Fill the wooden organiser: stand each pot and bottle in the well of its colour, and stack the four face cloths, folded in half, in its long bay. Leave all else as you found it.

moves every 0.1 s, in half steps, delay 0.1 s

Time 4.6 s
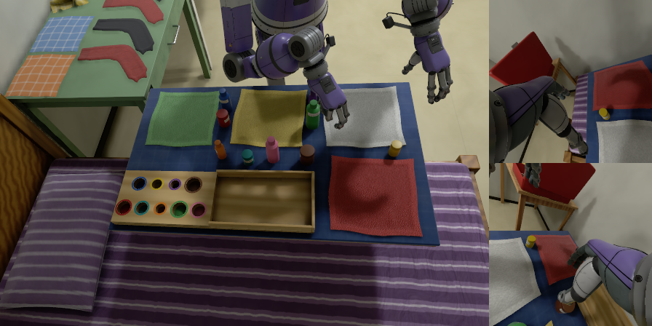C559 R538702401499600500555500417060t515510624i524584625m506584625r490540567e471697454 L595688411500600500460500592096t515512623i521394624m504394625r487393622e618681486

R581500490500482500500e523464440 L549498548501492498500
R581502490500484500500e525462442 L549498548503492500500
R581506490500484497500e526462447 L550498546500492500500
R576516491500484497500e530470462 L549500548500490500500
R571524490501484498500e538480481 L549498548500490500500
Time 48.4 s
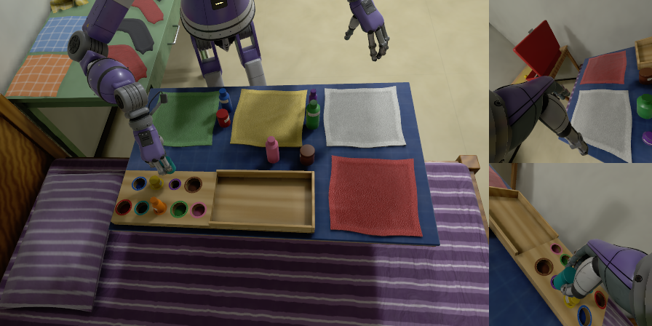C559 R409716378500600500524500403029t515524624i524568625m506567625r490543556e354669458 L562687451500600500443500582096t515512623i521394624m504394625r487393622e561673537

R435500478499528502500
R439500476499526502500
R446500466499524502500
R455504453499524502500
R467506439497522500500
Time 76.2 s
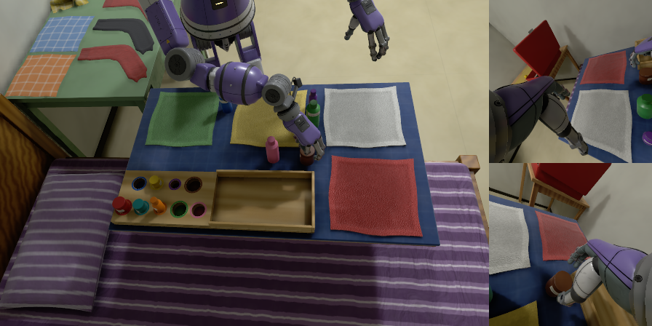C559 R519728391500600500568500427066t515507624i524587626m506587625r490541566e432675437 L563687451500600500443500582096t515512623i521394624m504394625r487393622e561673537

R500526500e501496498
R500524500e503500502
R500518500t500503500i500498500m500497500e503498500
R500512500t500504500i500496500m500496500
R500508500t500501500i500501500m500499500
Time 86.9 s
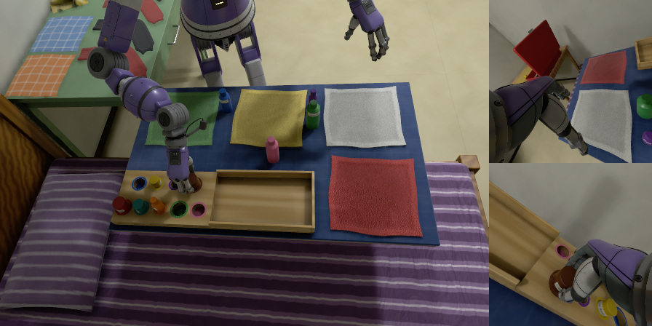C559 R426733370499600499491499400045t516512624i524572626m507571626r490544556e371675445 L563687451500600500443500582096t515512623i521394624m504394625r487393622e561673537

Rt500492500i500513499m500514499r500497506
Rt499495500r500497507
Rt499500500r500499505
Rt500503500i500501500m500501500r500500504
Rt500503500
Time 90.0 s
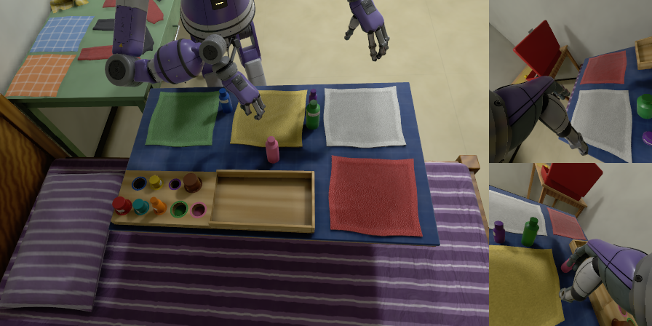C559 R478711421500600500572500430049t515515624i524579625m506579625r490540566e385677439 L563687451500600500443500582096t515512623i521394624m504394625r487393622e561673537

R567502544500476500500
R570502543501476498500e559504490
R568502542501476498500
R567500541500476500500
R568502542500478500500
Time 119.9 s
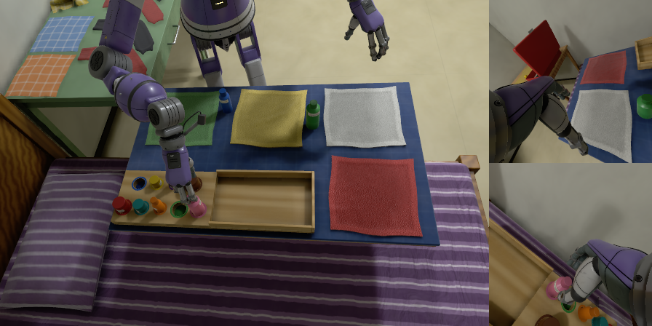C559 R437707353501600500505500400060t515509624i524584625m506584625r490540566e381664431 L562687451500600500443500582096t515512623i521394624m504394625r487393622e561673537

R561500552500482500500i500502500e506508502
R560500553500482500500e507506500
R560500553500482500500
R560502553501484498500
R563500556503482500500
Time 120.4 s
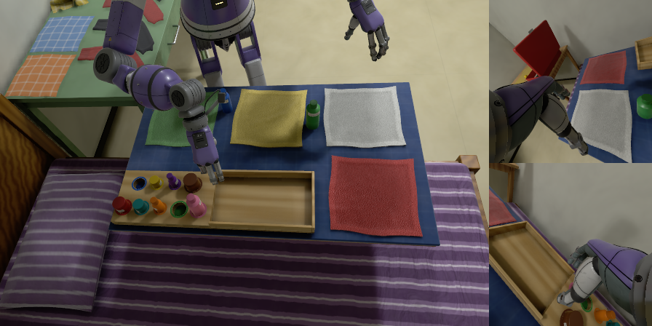C559 R454706368500600500522500402065t515507624i524587625m506587625r490540566e383666431 L562687451500600500443500582096t515512623i521394624m504394625r487393622e561673537

R561498552502482501500
R561500552500482500500
R562502554500482500500
R560500553500484500500e530506497
R560500553501484498500
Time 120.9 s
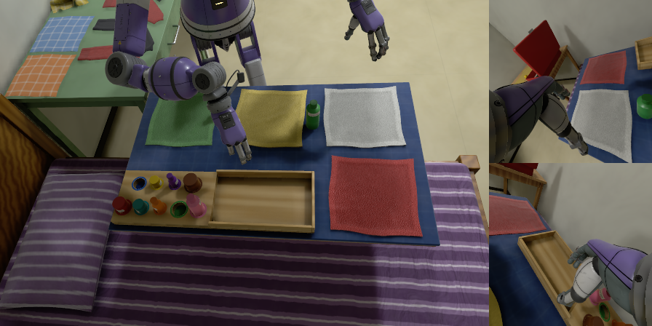C559 R471706383500600500538500407065t515507624i524587625m506587625r490540566e390670431 L562687451500600500443500582096t515512623i521394624m504394625r487393622e561673537

R561500552501482498500
R561500552500482500500
R560500553500484500500
R559500552500484500500
R560500553500482500500
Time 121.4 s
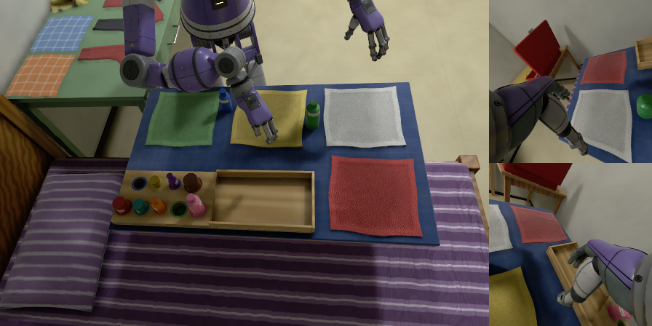C559 R488706397500600500552500415065t515507624i524587625m506587625r490540566e400673431 L563687451500600500443500582096t515512623i521394624m504394625r487393622e561673537

R561500552500482500500e543500499
R563500553500482500500
R560500553502484501500
R560502553503484500500
R561502549501484498500
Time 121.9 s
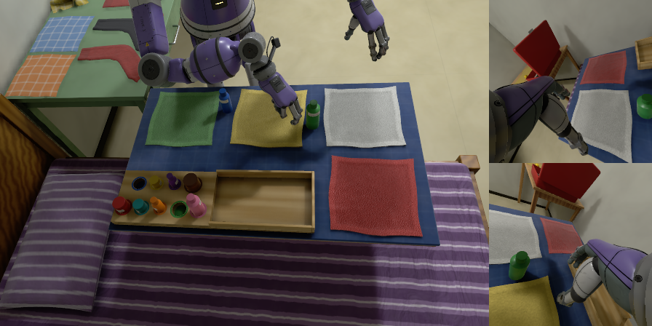C559 R507707413500600501567501426065t515507624i524587625m506587625r490540566e416674432 L563687451500600500443500582096t515512623i521394624m504394625r487393622e561673537

R559508545500486500500
R557512541498488499500
R548512532498490499500
R542510528500492500500e534496507
R534510522500494500500
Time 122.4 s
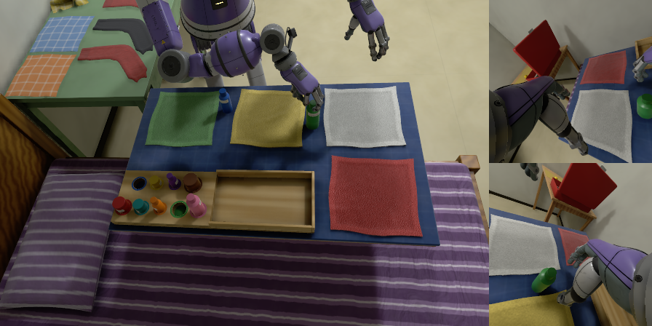C559 R521709423500600500575501433065t515507624i524587625m506587625r490540566e429674435 L563687451500600500443500582096t515512623i521394624m504394625r487393622e561673537

R527508517501496498500
R517506510501496498500
R511504505
R505502504
hold
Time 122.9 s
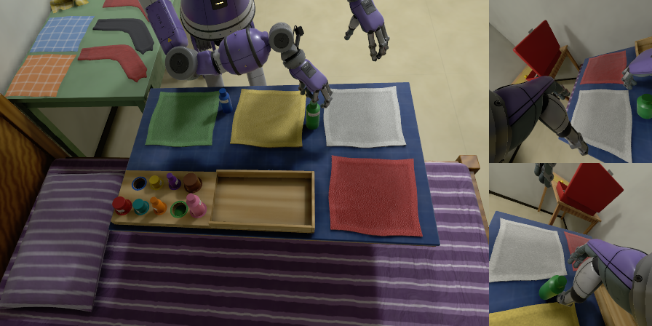C559 R526711426500600501576500436065t515507624i524587625m506587625r490540566e432674437 L563687451500600500443500582096t515512623i521394624m504394625r487393622e561673537

hold
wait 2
R500504500
R500512500
R501522498
R501532498
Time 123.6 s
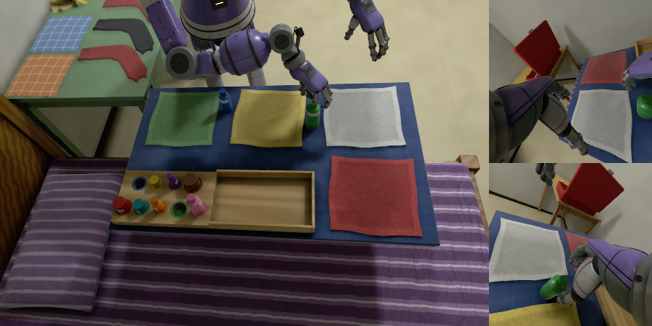C559 R526714426500600501576500435065t515507624i524587625m506587625r490540566e432675438 L563687451500600500443500582096t515512623i521394624m504394625r487393622e561673537

R500540500
R500546500
R500540500
R500530500t500503500i500496500m500497500
R499522502i500498500m500499500
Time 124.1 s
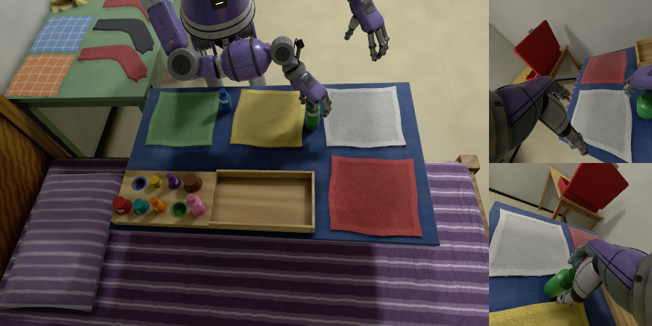C559 R526723426500600501576500436065t515507624i524587625m506587625r490540566e432678440 L563687451500600500443500582096t515512623i521394624m504394625r487393622e561673537

R500512500t500509500i499496501m500496500r500500498
R500504500t500503500i500498500r500499500
R500502500t500505500i500496500m500496500r500500499
Rt500499500i500499500m500498500r500500501
Ri500499500
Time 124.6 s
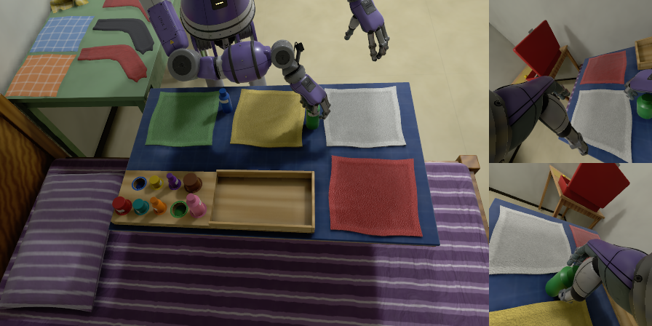C559 R526726426500600501576500435053t515514625i524581625m506581625r490540565e431680441 L563687451500600500443500582096t515512623i521394624m504394625r487393622e561673537

Rt500501500i500497500m500497500
Rt500504500i500495500m500495500
Ri500495500m500495500
Rt500504500i500495500m500495500
Rt500504500i500495500m500495500
Rt500504500i500495500m500495500
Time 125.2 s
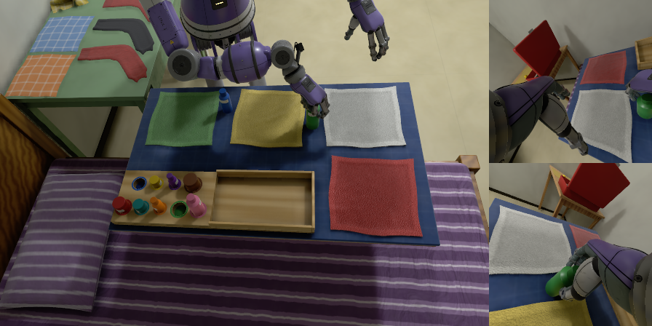C559 R526726426500600501576500435043t515517625i524575626m506575625r490540566e431680441 L563687451500600500443500582096t515512623i521394624m504394625r487393622e561673537

Rt500499500i500494500m500495500
Ri500499500m500495500
Rt500502500i500499500m500499500
Rt500510499i500497499m500499499r500500499
Rt501515497i499493498m500496498r500500497
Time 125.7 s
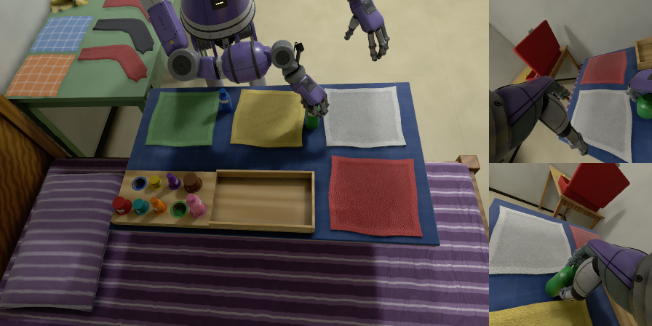C559 R526726426500600501576500435039t515517625i524572626m506571626r490540566e431680441 L563687451500600500443500582096t515512623i521394624m504394625r487393622e561673537

Rt501514497m500494498
Rt501513498i499492499r500500497
Rr500500497
Rm500494498
Rr500500497
hold
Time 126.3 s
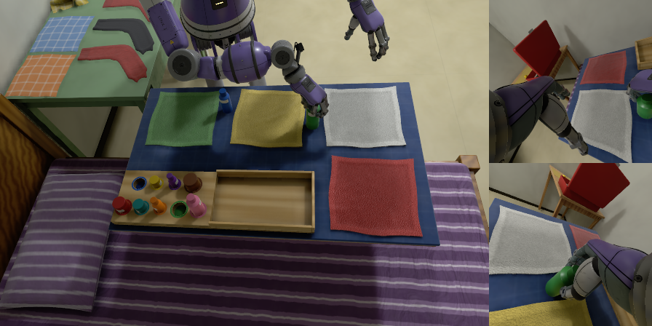C559 R526726426500600501576500435037t515518624i524571626m506570625r490540560e431680441 L563687451500600500443500582096t515512623i521394624m504394625r487393622e561673537

Rr500501497
hold
hold
R500492500r500501499
R500484500
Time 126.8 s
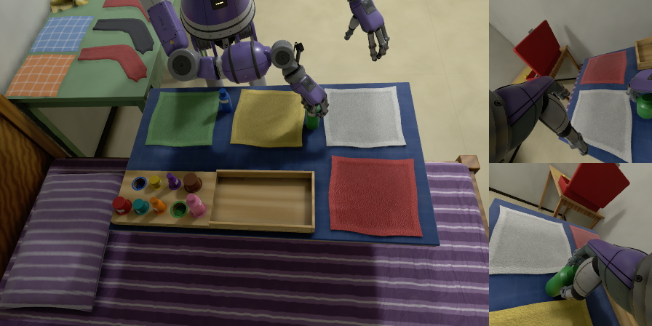C559 R526726426500600501576500435037t515518624i524571626m506570625r490541557e431680441 L563687451500600500443500582096t515512623i521394624m504394625r487393622e561673537

R500470500e502486487
R498456499r500501499
R494444495t501515497i499492498
R485442494500504500500t501516497i499491498m500493498
R465454487500508500500t501518497m500492498
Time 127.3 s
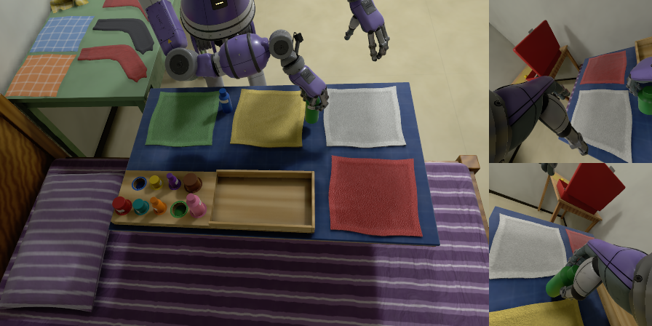C559 R525715425501600501576500435037t515519624i524571626m506570625r490543556e431676438 L563687451500600500443500582096t515512623i521394624m504394625r487393622e561673537

R446468479500512500500t502519496i498490497
R434480472500514503500
R432486471500516503500e446498483
R432488471500516500500e443498486
R431486470500516500500e443498491
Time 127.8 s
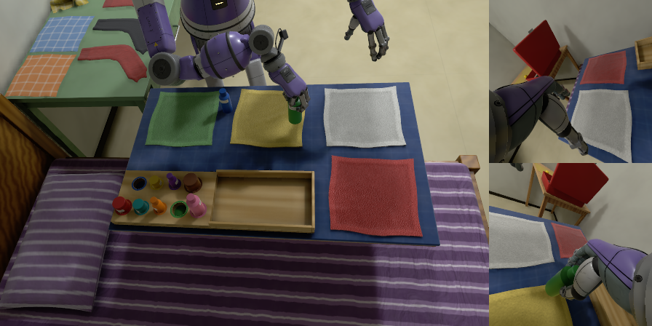C559 R509708419500600500567500426036t515519624i524571625m506570625r490543556e420676434 L562687451500600500443500582096t515512623i521394624m504394625r487393622e561673537

R428486470500516500500e441496492
R429488471500514503500
R429488471500514503500
R428486470500516500500
R429486471500516500500
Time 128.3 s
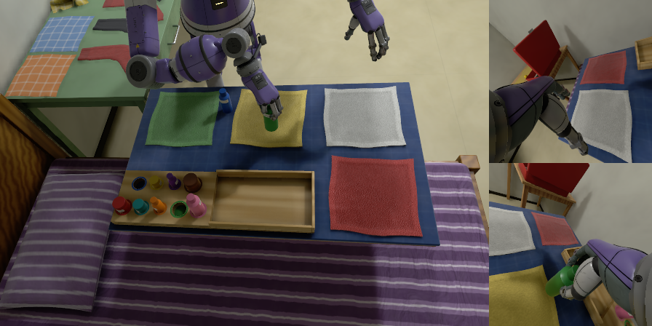C559 R489704411500600500556500417036t515519624i524571625m506570625r490543556e404675432 L563687451500600500443500582096t515512623i521394624m504394625r487393622e561673537

R431486470500516500500
R429488469500516503500
R429488471500516503500e444482502
R432488471500516500500
R433488466500516500500
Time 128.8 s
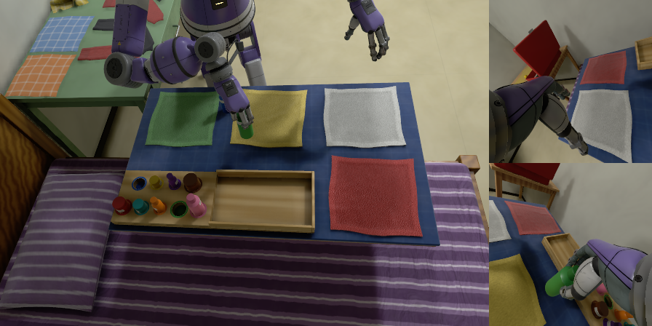C559 R470701403500600500542500409036t515519624i524571625m506570625r490543556e388672434 L563687451500600500443500582096t515512623i521394624m504394625r487393622e561673537

R431492465500516500500
R433494464500516500500
R432494461499516502500
R434494462499516502500
R434496462502516501500e457476511
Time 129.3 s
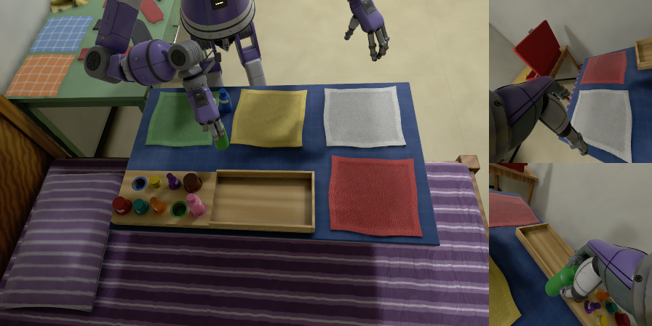C559 R449698392500600500526500404036t515519624i524571625m506570625r490543556e371667438 L563687451500600500443500582096t515512623i521394624m504394625r487393622e561673537

R434496462502516501500e459474510
R432494461500516500500
R434496462500516500500
R432494461500516500500
R436494462499516502500
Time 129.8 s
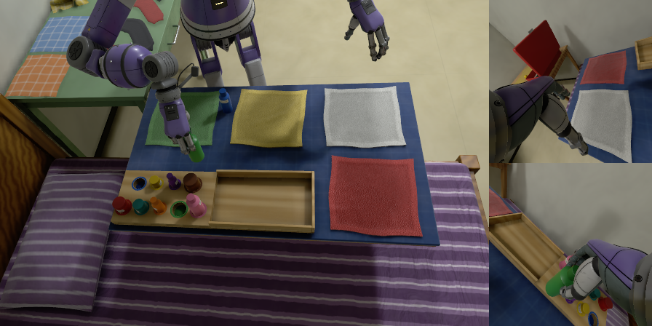C559 R432697383500600501513501401036t515519624i524571625m506570625r490543556e363662441 L562687451500600500443500582096t515512623i521394624m504394625r487393622e561673537

R442496458497514500500
R446498451500514500500
R463500441500510500500
R480502432500508500500
R489502426500506500500
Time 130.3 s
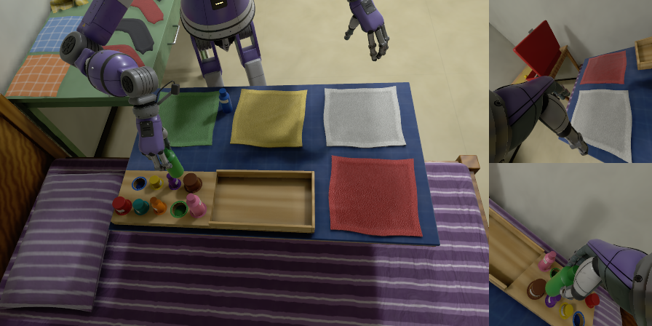C559 R418697369500600501501501400036t515519624i524571625m506570625r490543556e359659442 L562687451500600500443500582096t515512623i521394624m504394625r487393622e561673537

R492504425498504499500
R494512434497504500500e533498475
R495522445
R499538464497502500500
R502552484
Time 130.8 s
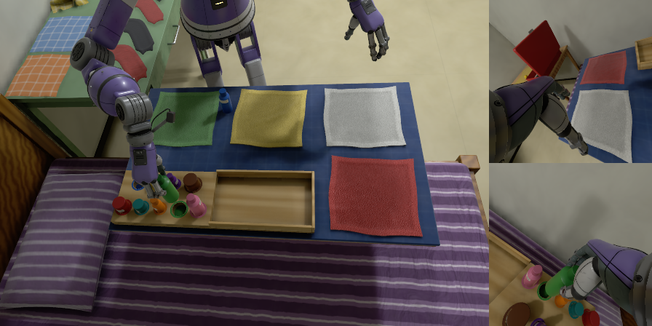C559 R416701351500600501497501400036t516519624i524571625m506570625r490543556e369659434 L563687451500600500443500582096t515512623i521394624m504394625r487393622e561673537

R501556496
R500550500500500500500
R502540501
R500532500
R500520500
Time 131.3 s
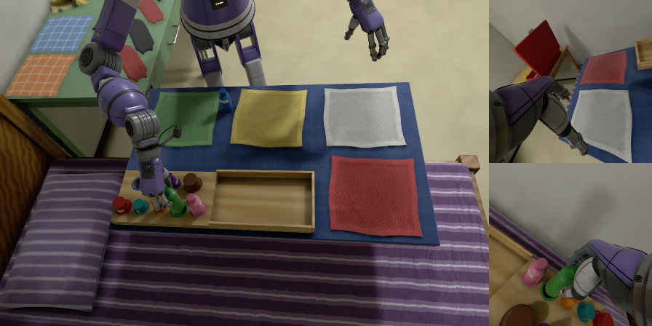C559 R416715350500600501497501400036t516519624i524571625m506570625r490543556e372664435 L563687451500600500443500582096t515512623i521394624m504394625r487393622e561673537

R500510500
R502504501
hold
hold
hold
hold
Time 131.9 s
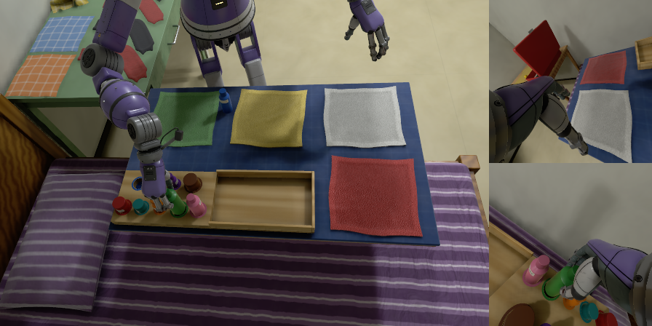C559 R416717350500600500497500400036t516519624i524571625m506570625r490543556e373665436 L563687451500600500443500582096t515512623i521394624m504394625r487393622e561673537

R500506500
R499512502
R499514502t500518496i499490498m500492497
R498510499
R500508500
R500506500
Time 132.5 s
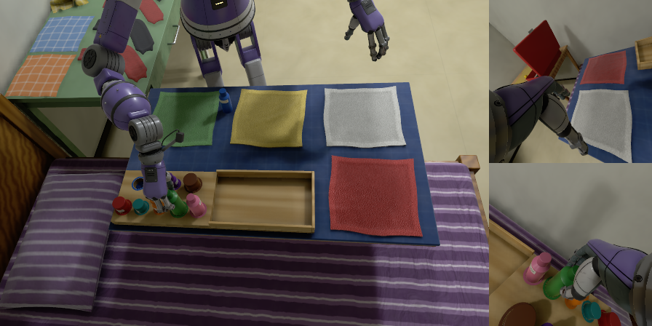C559 R416720350500600500497500400036t515519624i524571625m506570625r490543556e373666436 L562687451500600500443500582096t515512623i521394624m504394625r487393622e561673537

hold
hold
hold
R500504500
R500510500t502518496
R500514500
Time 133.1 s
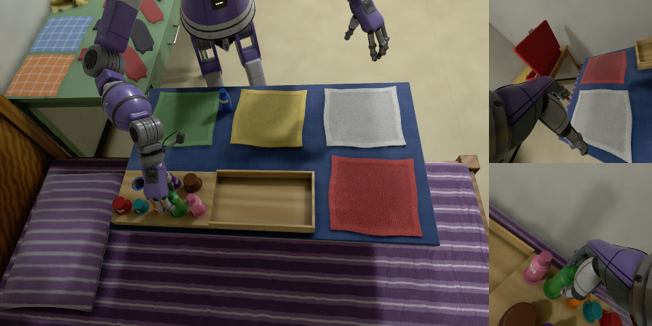C559 R416721350500600500497500400036t515519624i524571625m506570625r490543556e374667436 L563687451500600500443500582096t515512623i521394624m504394625r487393622e561673537

R500512500
R500510500
R500506500
hold
R502502501
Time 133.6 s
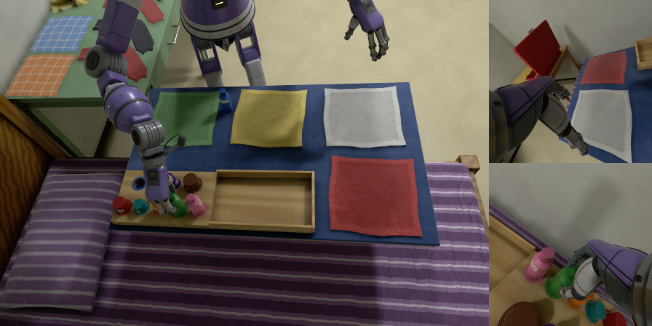C559 R416724350500600500497500400036t515519624i524570625m506569625r490543556e374668437 L563687451500600500443500582096t515512623i521394624m504394625r487393622e561673537

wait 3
R500502500t501509499i499495499m500496499
Rt500499500i500499500m500499500
Ri500501500m500501500
Rt500499500i500502500m500502500
Rt500499500i500503500m500503500
Rt500498500i500503500m500503500
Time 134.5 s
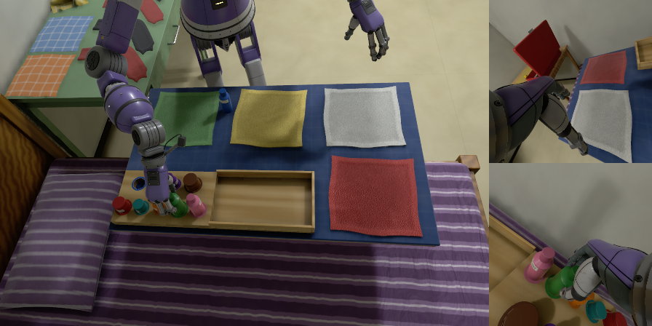C559 R416724350500600500497500400040t515516624i524572625m506571625r490543556e374668437 L563687451500600500443500582096t515512623i521394624m504394625r487393622e561673537

R500500500t500493500i500509500m500510500r500499504
Rt500492500i500511500m500512500r500498506
Rt500495500r500498507
Rr500499505
Rr500500504
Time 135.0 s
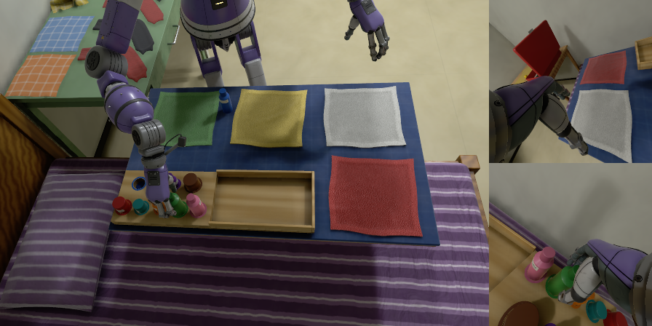C559 R416724350500600500497500400060t515509624i524584626m506584625r490541562e374668437 L563687451500600500443500582096t515512623i521394624m504394625r487393622e561673537

hold
hold
hold
R500492500
R500484500
R500470500
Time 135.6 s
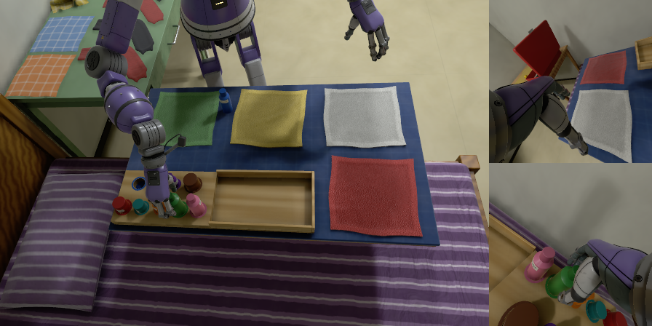C559 R416724350500600500497500400061t515509624i524585625m506585625r490541566e374668437 L563687451500600500443500582096t515512623i521394624m504394625r487393622e561673537

R500456500e487480493
R500438500e484474491
R501432506500498500500e482474494
R505444524500492500500
R512466541500484500500t500501500i499500500
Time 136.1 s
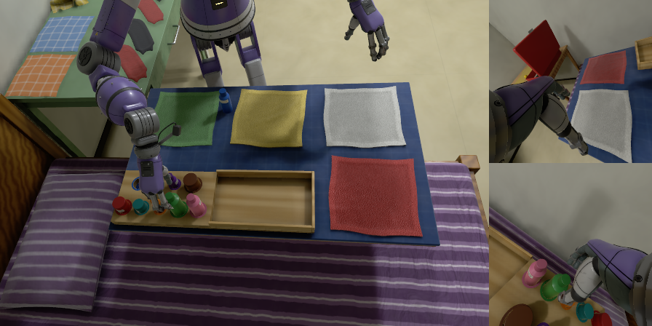C559 R417708351500600500498500400061t515509624i524585625m506585625r490541566e369662436 L563687451500600500443500582096t515512623i521394624m504394625r487393622e561673537

R517484559502476501500t501506500i499497500m500497500r500500499
R520496571503472500500t501500500i499500500m501500500r500499500
R523500578501470498500t500499500i500499500m500499500
R522502575500470500500r500500501
R524502576502470501500
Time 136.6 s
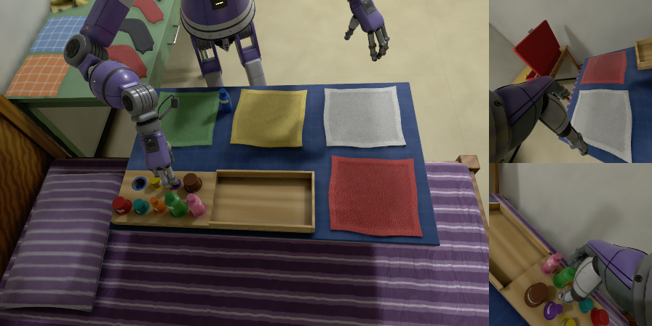C559 R421705367500600500519500402058t515510624i523584625m507584625r490540566e360661442 L563687451500600500443500582096t515512623i521394624m504394625r487393622e561673537

R523502574503472500500
R522504575501470498500
R521502577501470498500
R523502578501470498500
R523502574500470500500
